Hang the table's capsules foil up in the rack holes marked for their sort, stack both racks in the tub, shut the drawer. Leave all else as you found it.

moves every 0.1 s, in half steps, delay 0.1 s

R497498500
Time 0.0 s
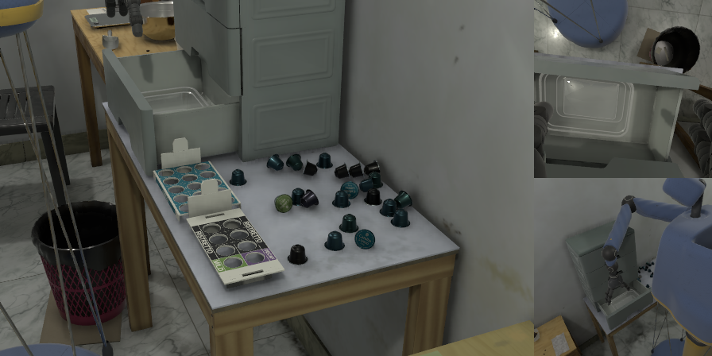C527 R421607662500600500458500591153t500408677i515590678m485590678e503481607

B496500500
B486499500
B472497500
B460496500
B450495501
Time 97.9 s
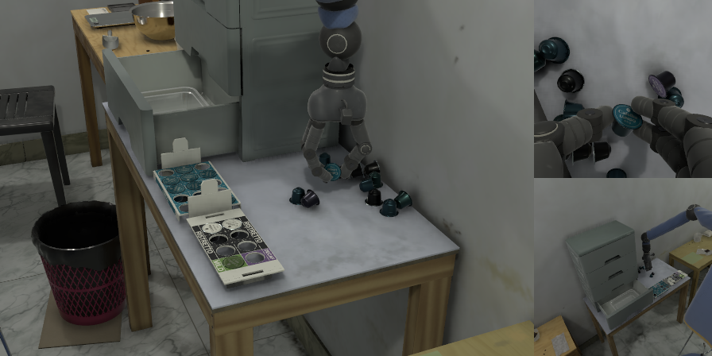C527 R530658571500600498400500491019t500479677i515518677m485522679e493514488

R391496511496490500500
R391496511496490500500
R391496511495490502500e499498513
R391498511497490503500e501502518
R393498512495490502500m500494498e499502519
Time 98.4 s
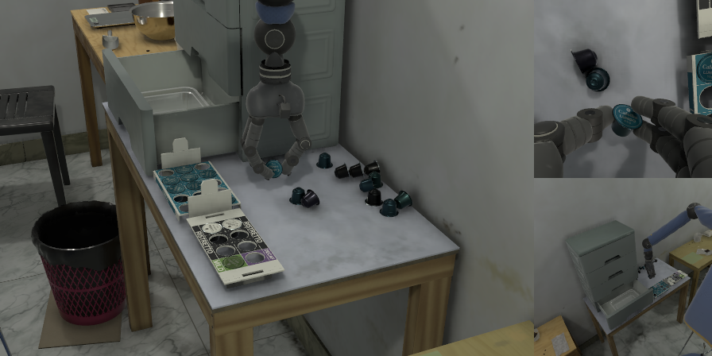C527 R501657574501600495402500481019t500479677i515518677m485522679e493512488

R392496509495490502500i500499500e500508526
R393494512495490502500t500505498m500493498e499504530
R391496513497490503500i500498500e498508536
R391498511495490502500i500499500e497512538
R392498509495490502500t500503499i500501500m500495498e496512546
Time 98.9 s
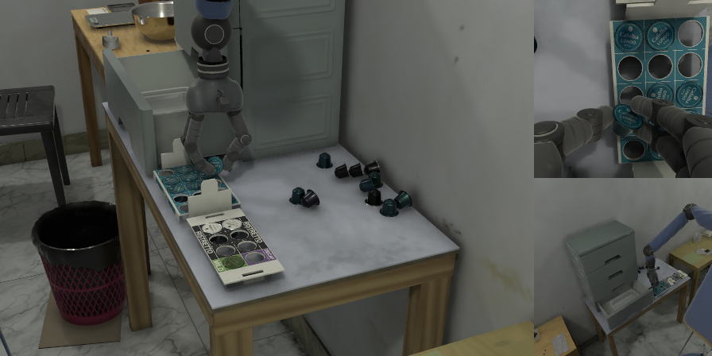C527 R471657577501600491404498471018t500480677i515517677m485522679e493513497

R400496511495492502500
R410498508497492503500
R439498507497494501500m500494498
R465502505
R484504502
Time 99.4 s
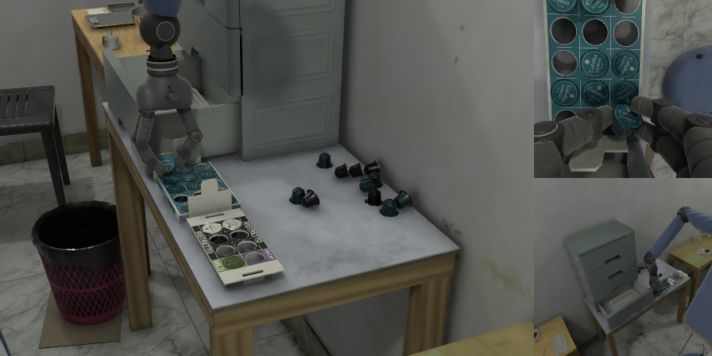C527 R451657579501599488406497466019t500479677i515518677m485522678e491516508

R494506500499500502500
hold
hold
hold
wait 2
R498498504
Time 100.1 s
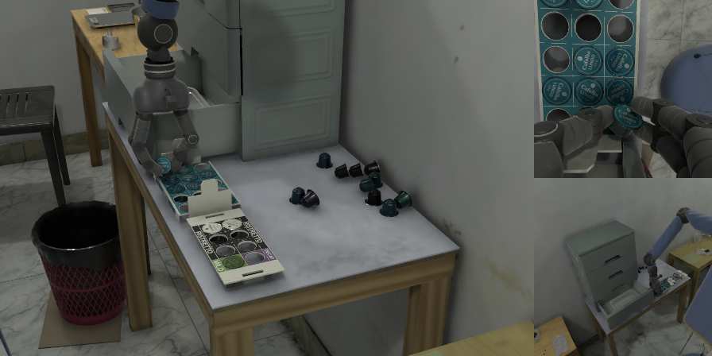C527 R451658579500599488406496466019t500479677i515518677m485522678e491517508

hold
hold
hold
R498502499t500501500m500497499
R501504498t500501500m500499500
R500504500t500499500i500502500m500502500
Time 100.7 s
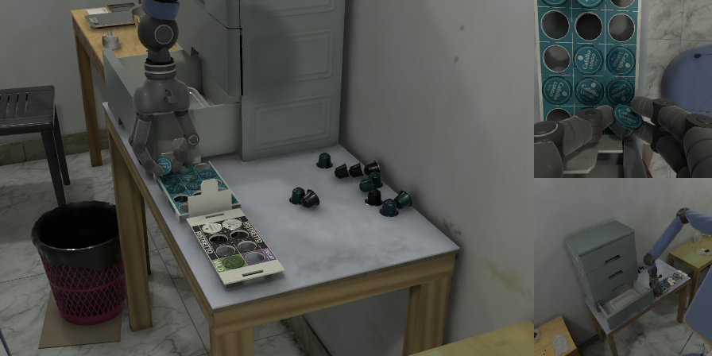C527 R451659579500599488406496466020t500479677i515518677m485523678e491517508

Rt500497500i500503500m500503500
R497494501t500496500i500505500m500504500
R497490501t500491500i500509501m500507500
R497484501t500487500i500514501m500511500
R503480499
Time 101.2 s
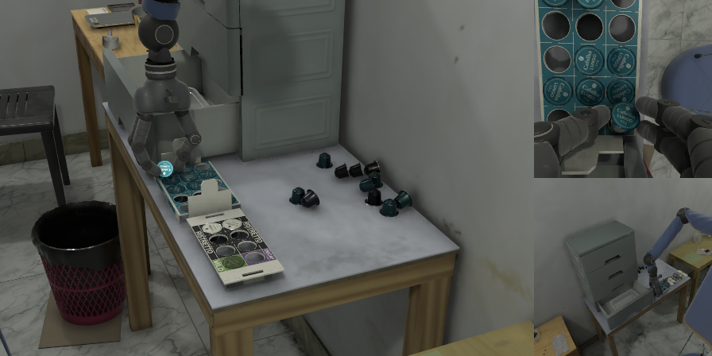C527 R451658579500599488406496466037t500470677i515528678m485530679e491517508

R519484497501502498500t500493499m500505499
R539492495501506498500
R568496492503512499500e505492457
R594498487504514500500i500501500e505486450
R604500485504516500500e505494446
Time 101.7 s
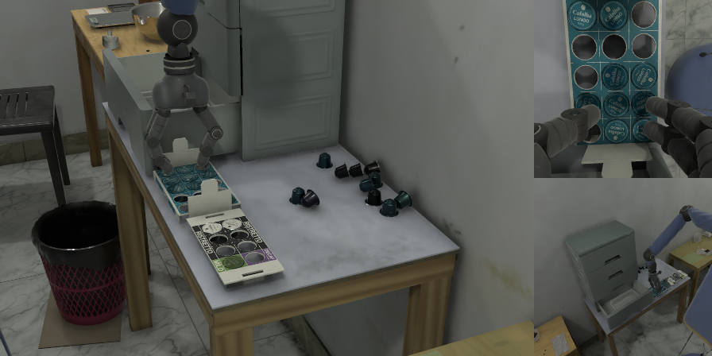C527 R467656577500599490404497473050t500463676i515535678m485535678e492513499

R606500485503516497500
R609494489503516497500
R607498488503516497500
R606500485503518497500e500502470
R606498485505518498500e501500477
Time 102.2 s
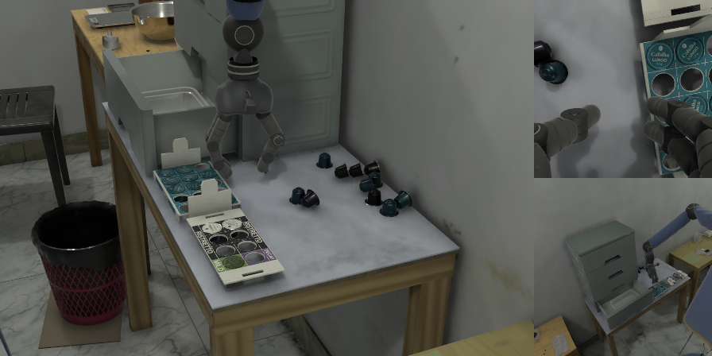C527 R497657573499600493401498489051t500463676i515535678m485535678e493513488

R608498486505516498500e501502483
R606502483503516497500
R609494487504516495500
R605498487503516497500
R605498487503518497500
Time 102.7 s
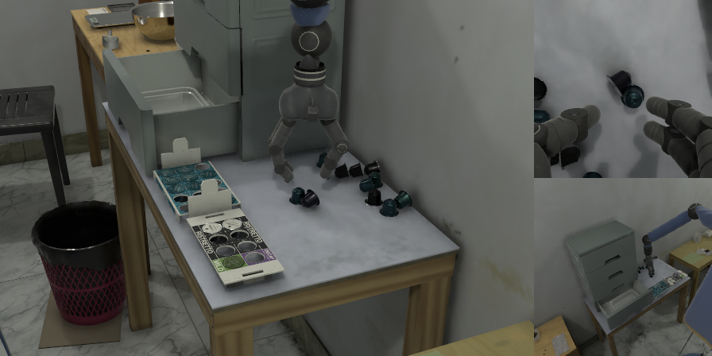C527 R528657569499600497400499505051t500463676i515535678m485535678e493514485

R605500487503516497500
R599500487503514497500e499518528
R587498488503514497500e499516530
R561500493503510497500
R529504497502506496500
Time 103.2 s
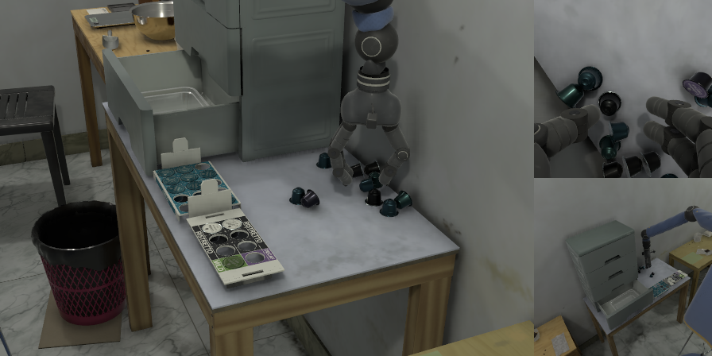C527 R553658565499600500402499518051t500463676i515535678m485535678e493518491

R511506500
R500508500
hold
R496498500500500500500
hold
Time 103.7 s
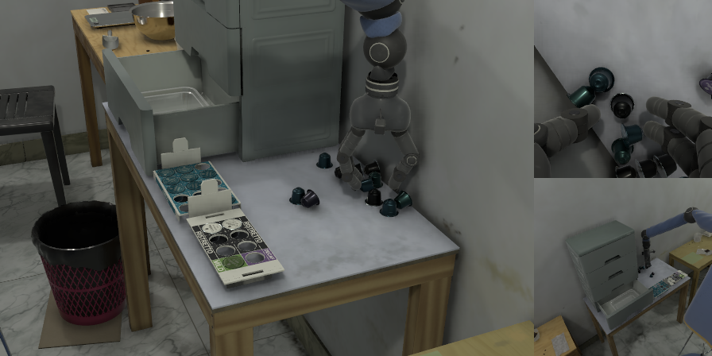C527 R555660565500600500402500520051t500463676i515535678m485535678e493520491

R497498501
R497500501t500504500i500496500m500496500
R497516497t500511500i500488500m500489500
R498532495t500511500i500488500m500489500
R499534497t500511500i500488500m500489500
R498524499t500501500i500498500m500499500
